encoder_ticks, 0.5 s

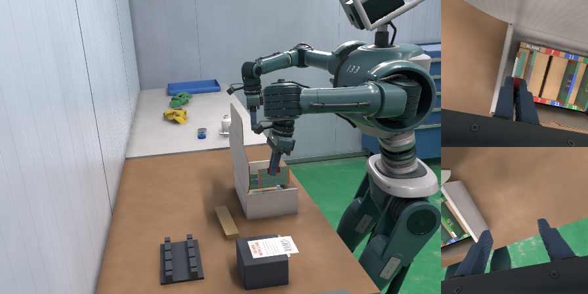R joints 93 68 -95 116 91 -87 48, 401 -296 197, 0 1 -100, 0 -100 -1, 64. L joints 97 21 -108 124 73 -80 116, 354 47 150, 25 5 -97, 18 -98 -1, 5. Torso joints 434. Base. Camera 431 1281 687, 6 -94 -34, -100 -4 -6
3111,2820,971,3368,3081,1053,2596,64,3151,2284,816,3455,2881,1142,3366,5,434,0,0,2048

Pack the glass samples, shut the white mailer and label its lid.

3116,2820,975,3369,3087,1047,2596,64,3138,2127,849,3301,2922,1134,3363,0,430,0,0,2048
